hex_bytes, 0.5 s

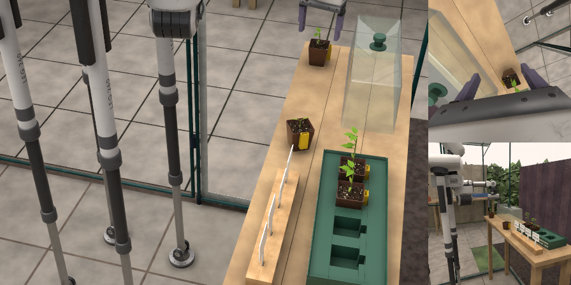R 278 806 1460, -1 100 -2, -87 0 49, 89. Base. Camera 958, 0 63 78, 100 0 0

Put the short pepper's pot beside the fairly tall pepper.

45B8D79BC8117B955331E800800800
